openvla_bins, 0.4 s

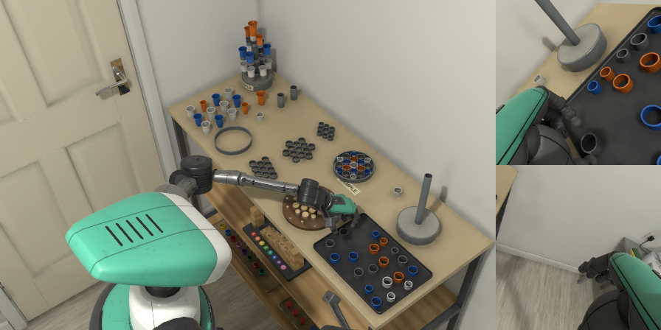R 277 415 1153, 8 70 71, 97 -22 11, 96, tips 15 -12 123, 21 106 124, 4 106 125, -13 107 122, -28 104 102. L 289 187 1683, 11 69 72, -94 31 -15, 26, tips 15 -19 124, 15 -75 125, 7 -44 74, -10 -40 66, -22 -39 59. Base. Camera 1395, -8 -70 -71

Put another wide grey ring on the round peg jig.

128 128 128 128 128 128 255 128 128 128 128 128 128 128 128 128 128 128 128 128 128 128 130 137 136 128 128 128 43 128 122 128 128 133 128 128 128 128 128 128 128 128 128 128 128 128 128
